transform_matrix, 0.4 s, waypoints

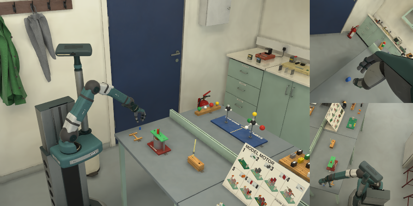R 22 608 87, 0 0 -100, -4 100 0, 27, tips 15 26 124, 24 68 126, 6 68 125. Base. Camera 1625 -631 1281, -67 58 -46, 65 76 1
matrix: -0.999 -0.040 0.002 0.022 -0.040 0.999 -0.003 0.608 -0.002 -0.003 -1.000 0.087; gripper: 0.027; thumb: 0.015 0.026 0.124; index: 0.024 0.068 0.126; middle: 0.006 0.068 0.125
base: 0.000 0.000 0.000

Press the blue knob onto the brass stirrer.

matrix: -0.999 -0.037 0.003 0.022 -0.037 0.999 -0.002 0.608 -0.003 -0.002 -1.000 0.046; index: 0.024 0.068 0.125
